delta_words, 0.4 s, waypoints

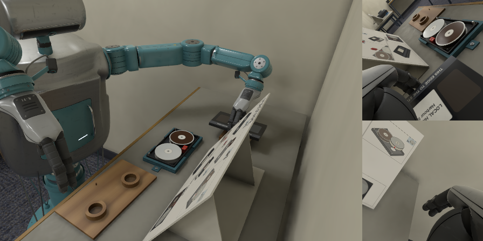R -217 334 365, 0 100 0, 70 0 -71, 96, tips 15 -12 123, 21 106 124, 4 106 125. L 231 511 810, 1 100 1, 54 -1 84, 96, tips 17 13 123, 22 -102 123, 4 -102 123. Base. Camera 1416, 2 53 85, 100 -5 0

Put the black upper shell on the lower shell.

R right 0 L left 75 up 18 away 35 cw 24 close 11t500488503i500506502m500505500
